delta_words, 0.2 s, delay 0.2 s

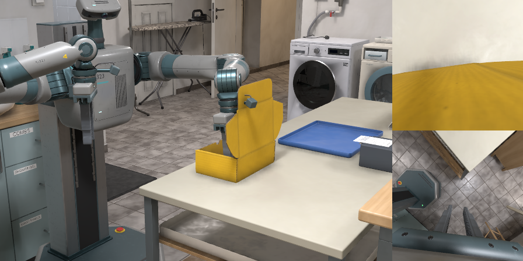R -313 428 1420, 0 100 0, 5 0 -100, 35. L 118 535 1490, 9 99 -7, -59 0 -80, 49. Base. Camera 570, 0 28 96, 100 0 0

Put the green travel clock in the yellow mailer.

R right 0 tipaway 0 open 20 L down 1 open 10 B500500500
